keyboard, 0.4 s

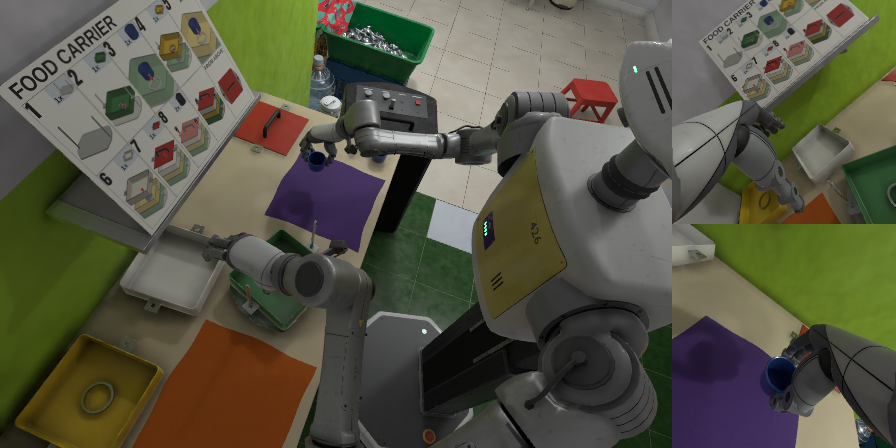R 66 904 822, 0 100 0, -94 0 34, 45, tips 13 19 134, 25 81 135, 6 79 135, -12 76 131. L -81 683 335, -27 95 15, 83 31 -47, 104, tips 9 10 133, 25 -112 135, 6 -113 135, -11 -113 131. Base. Camera 1817, 11 83 54, 99 -14 0

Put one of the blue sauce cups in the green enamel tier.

R> a28 r9 s87 x14
